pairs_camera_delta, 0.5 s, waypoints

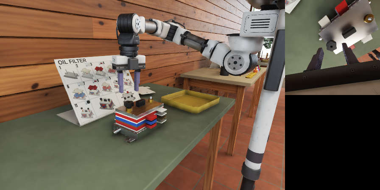R -50 -24 666, -2 96 29, 88 -12 46, 51. Base. Camera 346, 2 -96 -29

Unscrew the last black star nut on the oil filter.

position x=+1 y=+14 z=-11 rotation rx=-0.2 ry=+6.0 rz=+1.8
